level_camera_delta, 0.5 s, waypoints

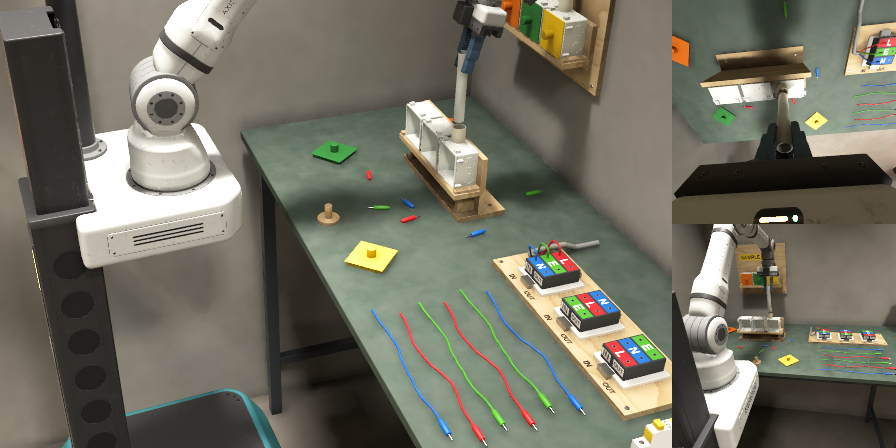R 243 711 1676, -22 97 -8, 32 0 -95, 19. Base. Camera 1015, 0 54 84, 100 0 0

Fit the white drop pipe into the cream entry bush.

R502522500500500500496 B500500500
